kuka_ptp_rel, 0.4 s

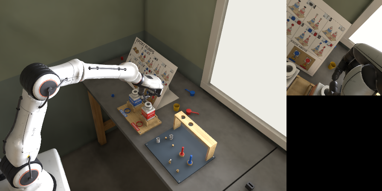R joints -19 23 97 -24 26 18, 722 217 999, 3 1 -100, 99 13 4, 0, tips 24 52 154, 26 77 156, 9 64 89, -14 61 79, -31 59 72. Torso joints 525. Base. Camera 241 -658 1942, 33 65 -68, 89 -46 -1

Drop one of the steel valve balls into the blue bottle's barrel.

PTP_REL {A1 -12.22, A2 4.03, A3 -4.42, A4 -22.86, A5 10.82, A6 30.50}
